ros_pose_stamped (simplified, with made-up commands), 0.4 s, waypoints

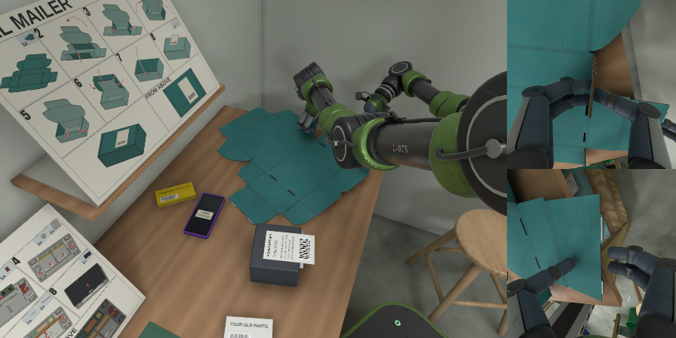R 594 -267 15, 3 44 -90, 9 -89 -44, 42, tips 0 -30 129, 12 29 131, -12 29 131. L 686 -128 51, 14 1 -99, 7 -100 0, 0, tips 0 7 128, 12 -8 130, -12 -8 130. Camera 62 541 740, 59 -41 -70, -58 -82 -1
right_pose: {position: {x: 0.5944, y: -0.2666, z: 0.0154}, orientation: {x: -0.973, y: -0.043, z: -0.024, w: 0.227}}
right_gripper: {position: 0.0420}
right_thumb: {thumb_x: 0.0000, thumb_y: -0.0301, thumb_z: 0.1295}
right_index: {index_x: 0.0115, index_y: 0.0288, index_z: 0.1307}
right_middle: {middle_x: -0.0115, middle_y: 0.0292, middle_z: 0.1307}
left_pose: {position: {x: 0.6858, y: -0.1283, z: 0.0510}, orientation: {x: -0.997, y: -0.035, z: -0.070, w: 0.004}}
left_gripper: {position: 0.0000}
left_thumb: {thumb_x: 0.0000, thumb_y: 0.0074, thumb_z: 0.1284}
left_index: {index_x: 0.0115, index_y: -0.0079, index_z: 0.1299}
left_middle: {middle_x: -0.0115, middle_y: -0.0079, middle_z: 0.1300}

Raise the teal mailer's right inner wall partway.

right_pose: {position: {x: 0.5927, y: -0.2364, z: 0.0153}, orientation: {x: -0.973, y: -0.044, z: -0.024, w: 0.225}}
right_gripper: {position: 0.0424}
right_thumb: {thumb_x: 0.0000, thumb_y: -0.0296, thumb_z: 0.1300}
right_index: {index_x: 0.0115, index_y: 0.0292, index_z: 0.1305}
right_middle: {middle_x: -0.0115, middle_y: 0.0293, middle_z: 0.1313}
left_pose: {position: {x: 0.6853, y: -0.1284, z: 0.0576}, orientation: {x: -0.997, y: -0.035, z: -0.069, w: 0.004}}
left_gripper: {position: 0.0007}
left_thumb: {thumb_x: 0.0000, thumb_y: 0.0012, thumb_z: 0.1244}
left_index: {index_x: 0.0115, index_y: -0.0022, index_z: 0.1270}
left_middle: {middle_x: -0.0115, middle_y: -0.0028, middle_z: 0.1274}
